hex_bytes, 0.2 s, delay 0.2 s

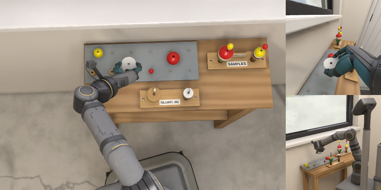R -52 1175 323, 2 73 69, 100 1 -3, 26, tips 13 14 104, 13 66 105, 5 38 53. Camera 1318, -1 98 19, 100 1 0

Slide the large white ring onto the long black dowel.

7AC9426D17907EB889DEE800800800800800800800800800
